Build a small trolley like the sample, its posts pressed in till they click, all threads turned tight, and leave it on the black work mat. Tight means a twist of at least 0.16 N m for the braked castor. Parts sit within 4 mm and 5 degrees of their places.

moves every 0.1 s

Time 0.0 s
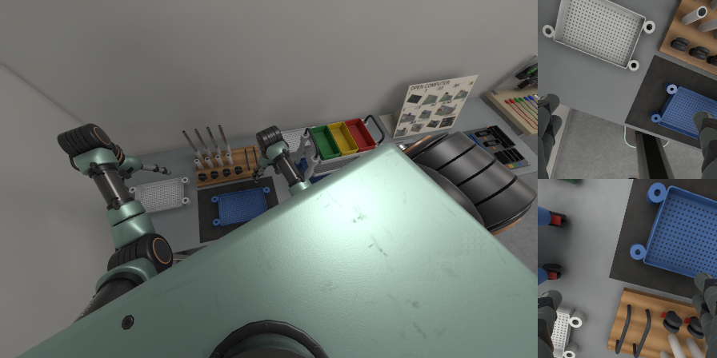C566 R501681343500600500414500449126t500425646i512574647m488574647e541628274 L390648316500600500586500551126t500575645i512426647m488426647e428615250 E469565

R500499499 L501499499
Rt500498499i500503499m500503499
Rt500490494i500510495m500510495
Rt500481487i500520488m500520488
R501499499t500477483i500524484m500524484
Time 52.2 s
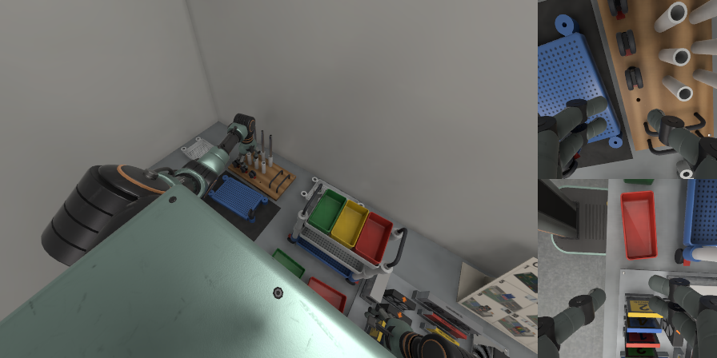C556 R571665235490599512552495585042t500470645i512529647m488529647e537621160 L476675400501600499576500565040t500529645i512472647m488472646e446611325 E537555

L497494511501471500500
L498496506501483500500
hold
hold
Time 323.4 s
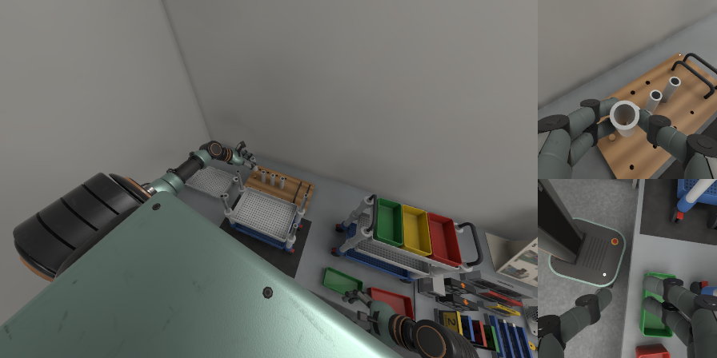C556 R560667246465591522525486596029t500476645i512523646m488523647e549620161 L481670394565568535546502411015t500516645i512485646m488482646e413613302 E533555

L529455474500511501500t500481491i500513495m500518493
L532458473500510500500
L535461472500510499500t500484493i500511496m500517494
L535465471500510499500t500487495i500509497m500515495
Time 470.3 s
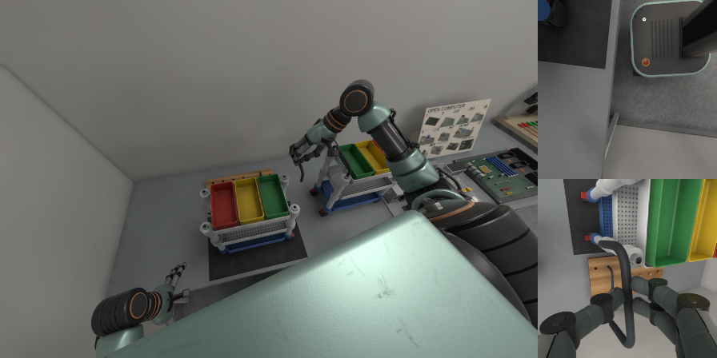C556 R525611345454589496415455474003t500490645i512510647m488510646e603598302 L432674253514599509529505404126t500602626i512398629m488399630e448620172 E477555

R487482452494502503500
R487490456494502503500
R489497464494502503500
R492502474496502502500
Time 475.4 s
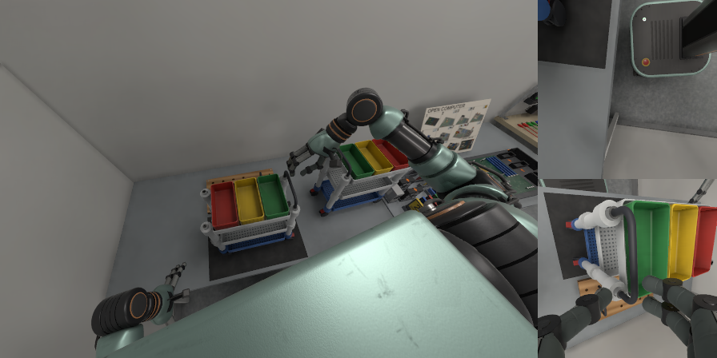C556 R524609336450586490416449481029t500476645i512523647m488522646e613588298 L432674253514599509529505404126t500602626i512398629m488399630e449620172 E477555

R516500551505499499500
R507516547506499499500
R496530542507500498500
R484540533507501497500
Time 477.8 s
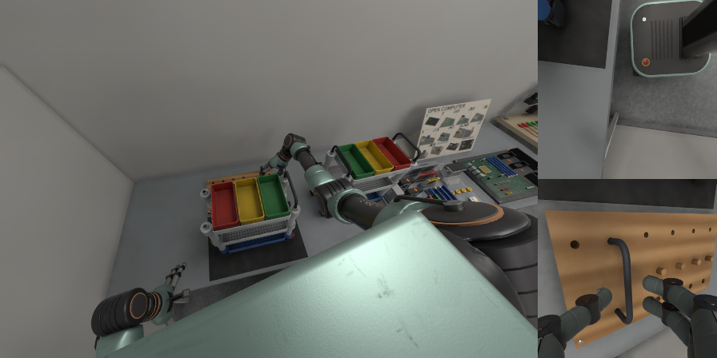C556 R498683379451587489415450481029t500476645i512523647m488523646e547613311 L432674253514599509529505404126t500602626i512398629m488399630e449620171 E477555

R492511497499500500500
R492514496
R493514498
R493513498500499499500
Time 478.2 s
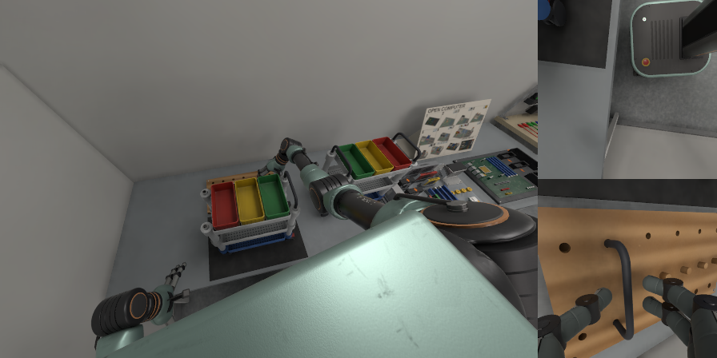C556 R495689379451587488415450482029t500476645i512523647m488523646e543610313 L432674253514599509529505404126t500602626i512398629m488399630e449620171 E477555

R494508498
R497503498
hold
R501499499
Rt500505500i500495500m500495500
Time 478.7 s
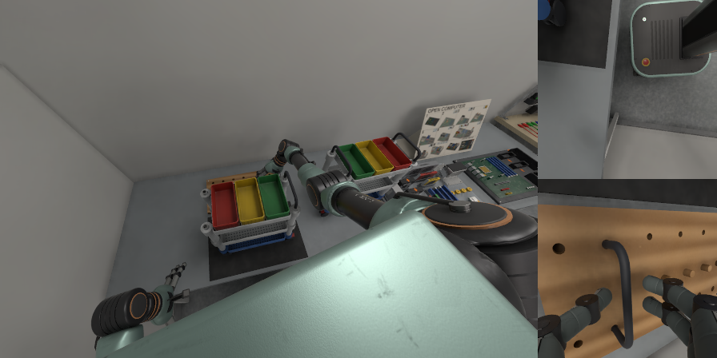C556 R493691378452587487415451481029t500476645i512523647m488523646e541608315 L432674252514599509529505404126t500602626i512398629m488399630e449620171 E477555

hold
Rt500505500i500495500
Rt500505500i500495500m500495500
Rt500505500i500495500m500495500
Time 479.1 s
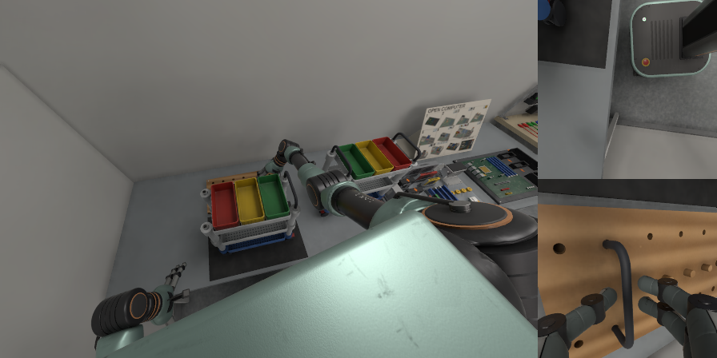C556 R494691378452587487415451481019t500482645i512518647m488518646e541608315 L432674252514599509529505404126t500602626i512398629m488399630e449620171 E477555

Rt500505500i500495500m500495500
Rt500505500i500495500m500495500
Rt500505500i500495500m500495500
Rt500505500i500495500m500495500
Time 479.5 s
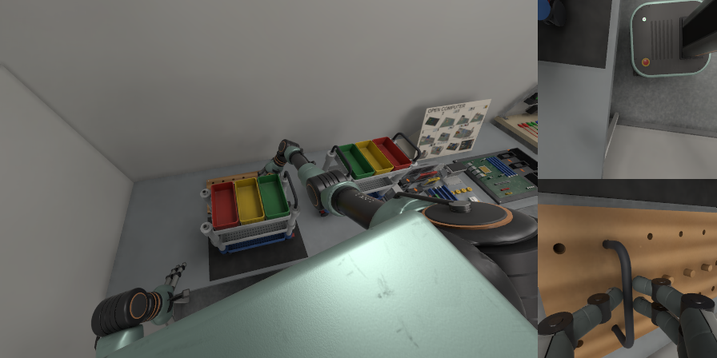C556 R494691378452587488415451481008t500487646i512512647m488512647e541608315 L432674252514599509529505404126t500602626i512398629m488399630e449620171 E477555

Rt500501500i500499500m500499500
Rt500509496i500493497m500493497
Rt500518490i500485493m500486493
Rt500525485i500480490m500480490
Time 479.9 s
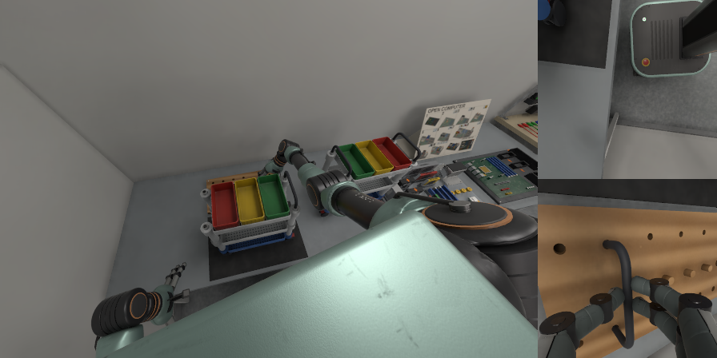C556 R494691378452587487415451481004t500489645i512511647m488511646e541608315 L432674252514599509529505404126t500602626i512398629m488399630e449620171 E477555

hold
Ri500480490m500480490
Rt500523487
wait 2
R500488499
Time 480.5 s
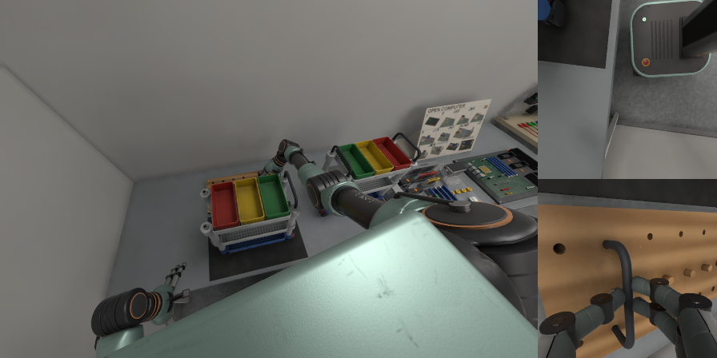C556 R494690378452587487415451481003t500490644i512511646m488511646e541608315 L432674252514599509529505404126t500602626i512398629m488399630e449620171 E477555

R501476500500500501500
R502463504499500503500
R501455509497500504500
R494450513497500504500
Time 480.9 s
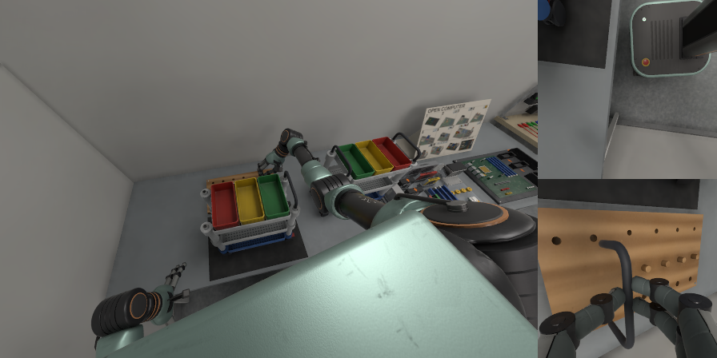C556 R493675381449585486417447482003t500490644i512511646m488511646e544610314 L432674253514599509529505404126t500602626i512398629m488399630e449620172 E477555

R487450514497500503500
R479450513497500501500
R473451511497500500500
R469453507
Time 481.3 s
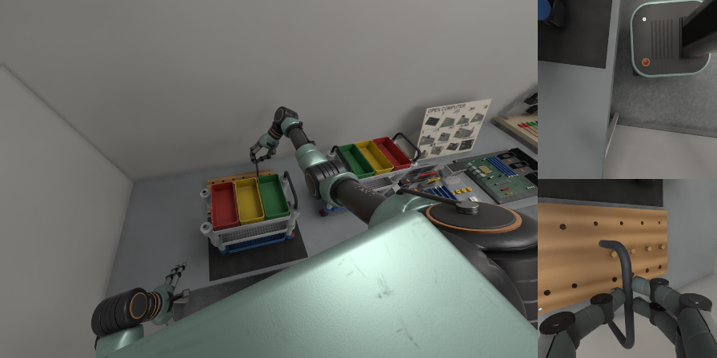C556 R486657386448583483418445484003t500490644i512511646m488511646e539603320 L432674252514599509529505404126t500602626i512398629m488399630e449620171 E477555

R468454503499499499500
R466453500
R466454497501500499500
R467455494502500499500
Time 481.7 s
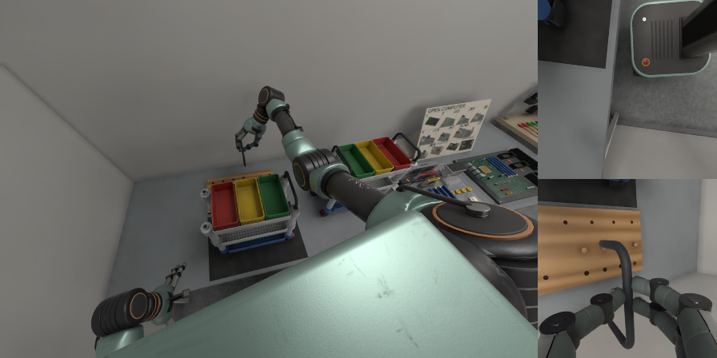C556 R473639387449584482417446484003t500490644i512511646m488511646e531595323 L433674252514599509529505404126t500602626i512398629m488399630e449620171 E477555

R467454492502500499500
R468454490502500499500
R468453489
R470453488502499500500
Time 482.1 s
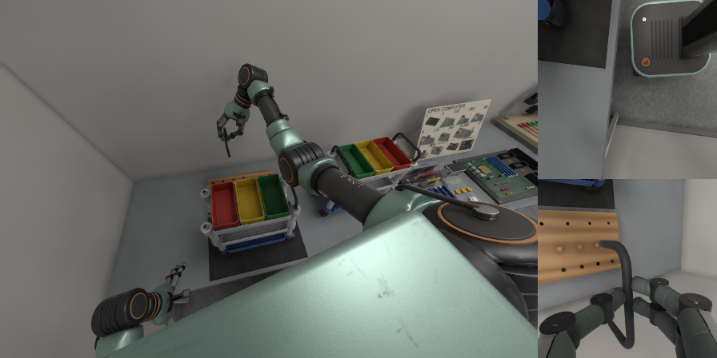C556 R457618383450585485416448483003t500490644i512511646m488511646e521589323 L433674252514599509529505404126t500602626i512398629m488399630e449620171 E477555

R472454487
R474456487502500500500
R476459487
R481467489501500500500
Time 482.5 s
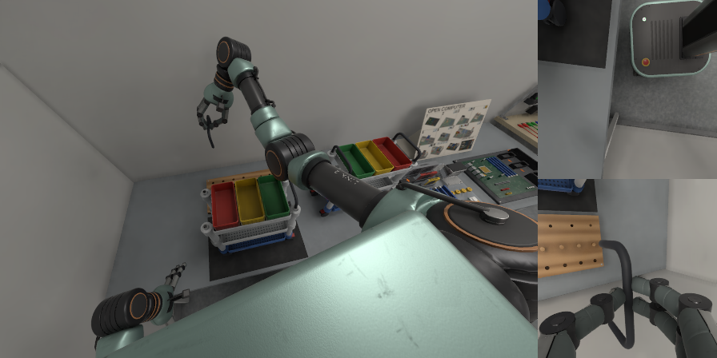C556 R448603379450586487416449481003t500490644i512511646m488511646e513582322 L433674252514599509529505404126t500602626i512398629m488399630e449620171 E477555

R488477492
R494487495
hold
hold
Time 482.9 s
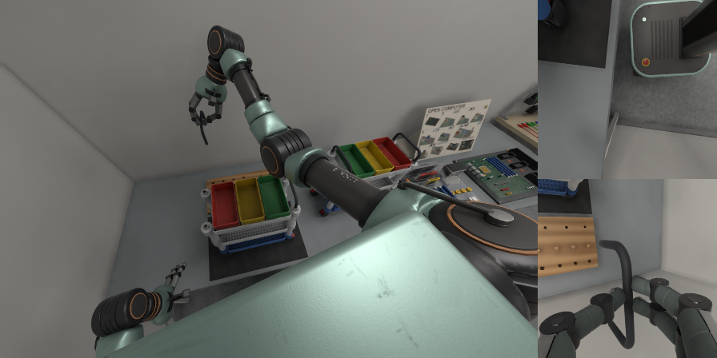C556 R444597377451586487416449481003t500490644i512511646m488511646e510578322 L433674252514599509529505404126t500602626i512398629m488399630e449620171 E477555

R502499499501500501500
hold
R501499499
hold
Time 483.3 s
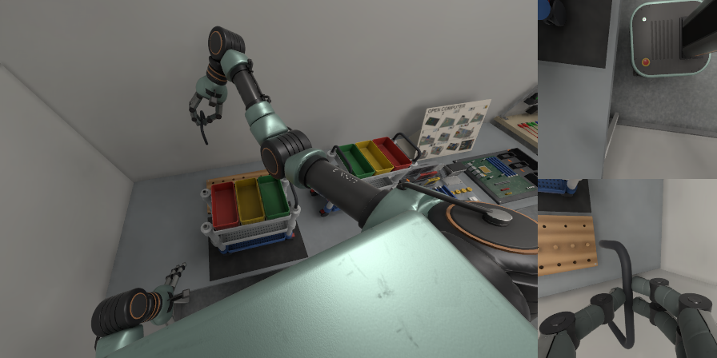C556 R444597377450586487417448481003t500490644i512511646m488511646e510579322 L433674252514599509529505404126t500602626i512398629m488399630e449620171 E477555

B494502500
B483505500
B470509500
B459513499
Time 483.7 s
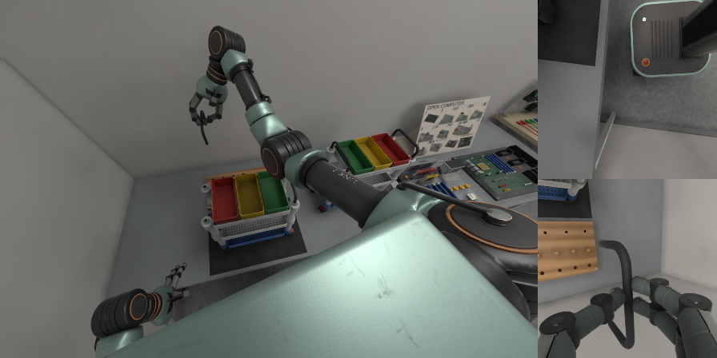C556 R445598376450586487417448481003t500490644i512511646m488511646e511579321 L433674251514599509529504404126t500602626i512398629m488399630e450620170 E477555

R501494491501500500500 B450516499
B441518499
R500500498 B436520500
B434520500
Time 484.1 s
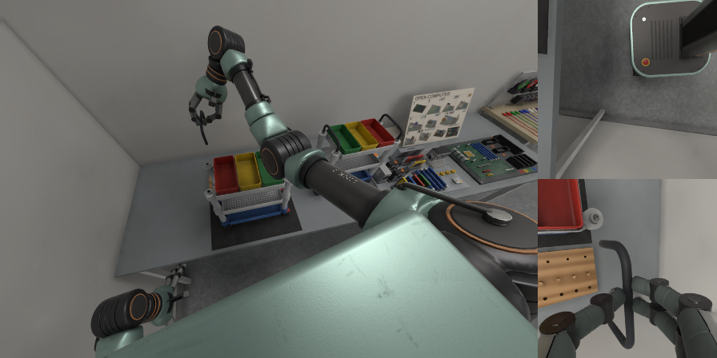C556 R444597376450586487417449480003t500490644i512511646m488511646e510579321 L433674252514599509529505404126t500602626i512398629m488399630e449620171 E477555

B435520499
B438519499
B445518499
B451515500
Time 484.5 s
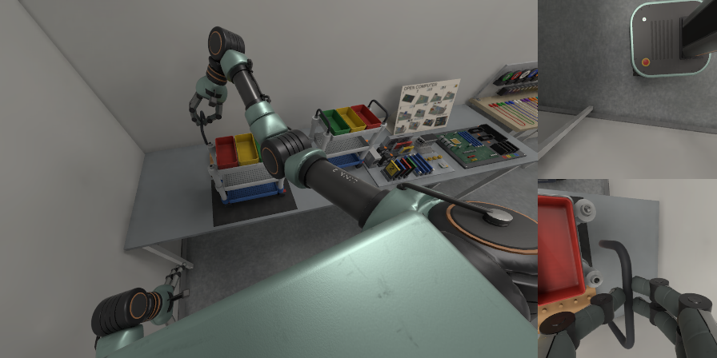C556 R444597377450586488417449480003t500490644i512511646m488511646e510579323 L432674253514599510529505404126t500602626i512398629m488399630e449620172 E477555

B462512500
B473508500
B486505500
hold
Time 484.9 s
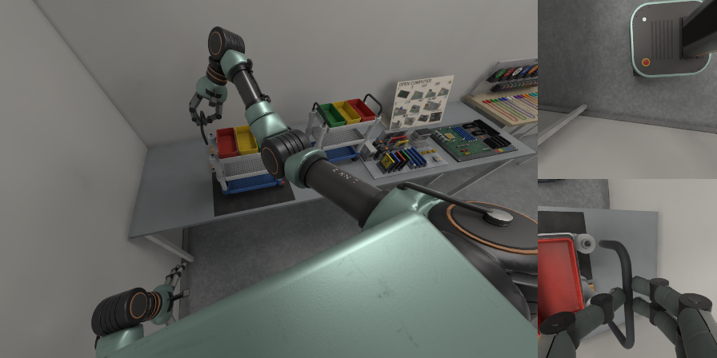C556 R444597378450586488416449480003t500490644i512511646m488511646e510579324 L432674253514599510529505404126t500602626i512398629m488399630e449621173 E477555

hold
hold
hold
hold
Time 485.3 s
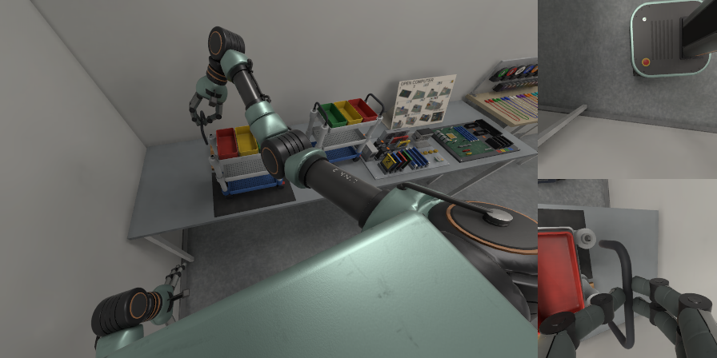C556 R444597377450586487416449481003t500490644i512511646m488511646e511579321 L433674252514599509529505404126t500602626i512398629m488399630e449620171 E477555

Rt500522488i500479490m500479490
hold
hold
hold
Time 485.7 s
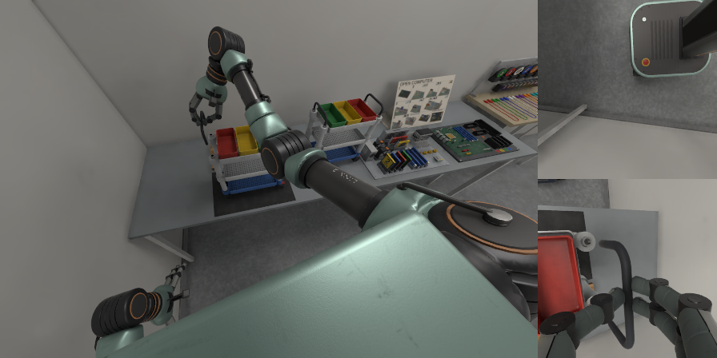C556 R444597377450586487416449481003t500490645i512510646m488510646e510579322 L433674253514599509529505404126t500602626i512398629m488399630e449620171 E477555

hold
R502509499
R503520499
R504525499
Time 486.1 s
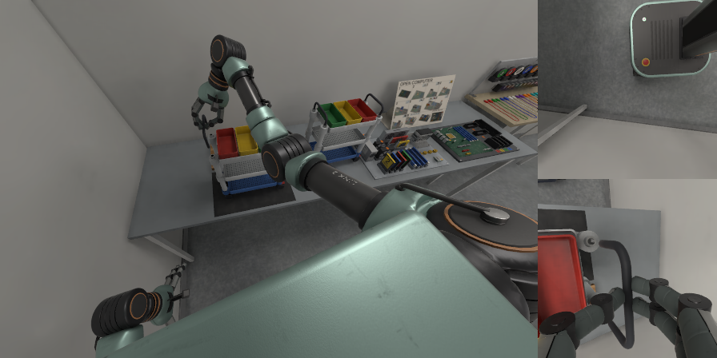C556 R445603377450586487416449480003t500490645i512510646m488510646e511581321 L433674252514599509529505404126t500602626i512398629m488399630e449620171 E477555

R503521500
R502512499
hold
R501499499
hold
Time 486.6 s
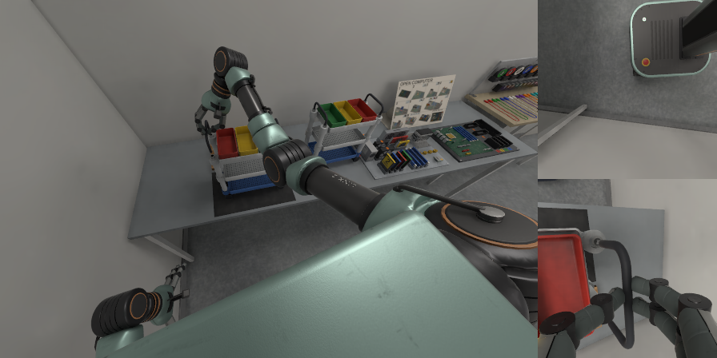C556 R445607377450586487416449481003t500490645i512510646m488510646e512584320 L433674252514599509529505404126t500602626i512398629m488399630e449620171 E477555

R501499499
R501502499
R501505498
R501507498
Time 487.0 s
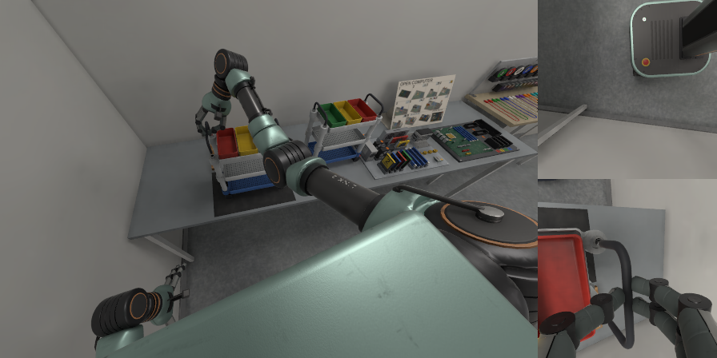C556 R445608377450586487416449481003t500490645i512510646m488510646e512585319 L433674252514599509529505404126t500602626i512398629m488399630e449620171 E477555

R501506498500501501500
hold
hold
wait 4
R502499499
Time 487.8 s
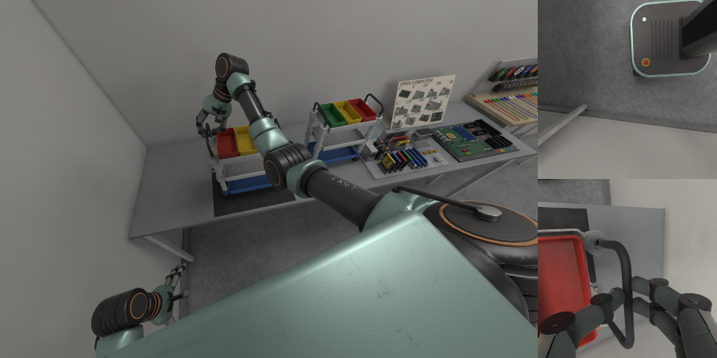C556 R445610377449585488417448481003t500490645i512510646m488510646e512587319 L433674252514599509529505404126t500602626i512398629m488399630e449620171 E477555

hold
hold
hold
R501501499
R500503499
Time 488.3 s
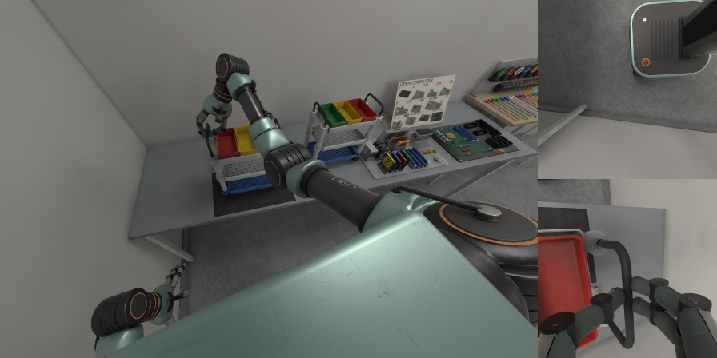C556 R445610377449585488417448481003t500490645i512510646m488510646e512587319 L433674252514599509529505404126t500602626i512398629m488399630e449620171 E477555

R501505499500499500500
R501505498
R501505499
R500504499
